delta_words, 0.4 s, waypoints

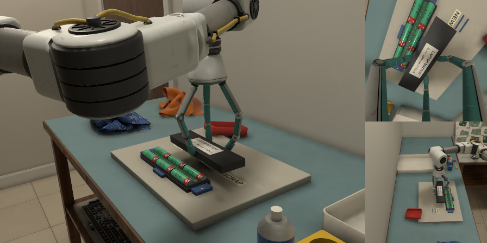R 46 299 733, 0 100 0, 86 0 51, 70, tips 0 -46 199, 34 21 199, -34 20 199. Base. Camera 372, -2 31 95, 100 5 0

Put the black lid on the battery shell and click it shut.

R left 72 down 9 near 5 ccw 1 close 15t500515498i494488498m503492499
